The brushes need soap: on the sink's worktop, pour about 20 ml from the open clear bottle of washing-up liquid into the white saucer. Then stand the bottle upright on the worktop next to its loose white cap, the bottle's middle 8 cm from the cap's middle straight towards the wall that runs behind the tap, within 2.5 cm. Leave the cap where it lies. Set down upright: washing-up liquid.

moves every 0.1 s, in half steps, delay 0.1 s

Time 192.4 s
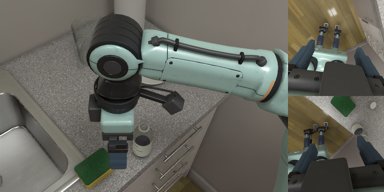C550 R494617317500600500496500600094e566576308 L494620246500600500496500600094e551578200

hold
R507504504500500503500
R519508512499498507500
R537516525499498516500
R557524538498496526500
R573532550497496533500
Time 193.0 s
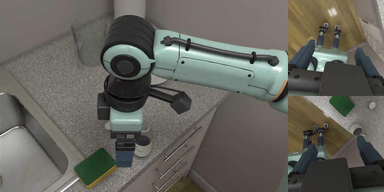C550 R498619320493600500495500600094e575575307 L494620246500600500496500600094e551578200

R588540561496494540500
R594544566497494545500
R595548568497494548500
R591548564495494550500
R584548563494494548500
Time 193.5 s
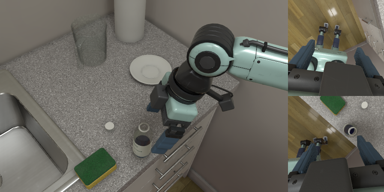C550 R516627332464593497491500600094e604577302 L494620246500600500496500600094e551578200

R574550559494494548500
R564550555494494548500
R550552549494496548500
R537552542492496550500
R517552532492496547500
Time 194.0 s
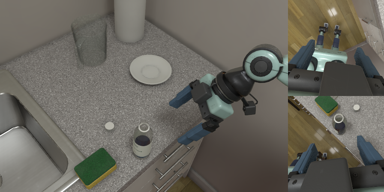C550 R528637342436576492487500599094e628590305 L494620246500600500496500600094e551578200

R497550521494498543500
R481544512496498534500
R475534504496500526500
R477522501498500517500
hold
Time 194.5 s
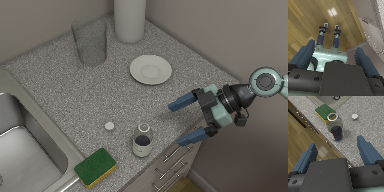C550 R526645345420559488486500599094e637602313 L494620246500600500496500600094e551578200

R493504499
hold
hold
hold
R499502499500500500497
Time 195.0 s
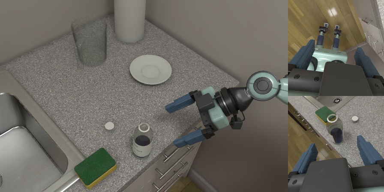C550 R525646345419557488486500599094e637603314 L494620246500600500496500600094e551578200

R490510499
R476520497500500500495
R456536495
R439550490500500500495
R426558489
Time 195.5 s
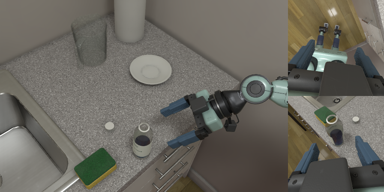C550 R519650344419557488486500599081e633602319 L494620246500600500496500600094e551578200

R420558487500500500495
R427550488
R437540489500500500495
R450530492
R462522495
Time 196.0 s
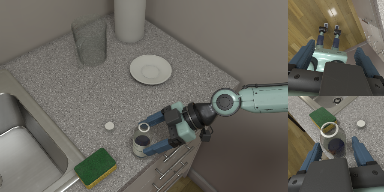C550 R506660342419557488485500599071e621600330 L494620246500600500496500600094e551578200

R474514496
hold
hold
R500500500500500500495
hold
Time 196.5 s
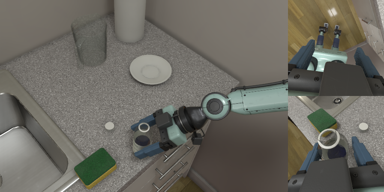C550 R503661342419557488485500599066e618600332 L494620246500600500496500600094e551578200

R500500500500500500495
hold
R500500500500500500495
hold
R500500500500500500495
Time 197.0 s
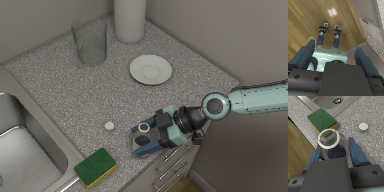C550 R503661342419557488485500599056e618600332 L494620246500600500496500600094e551578200

hold
R500500500500500500495
hold
R500500500500500500495
R500500500500500500504
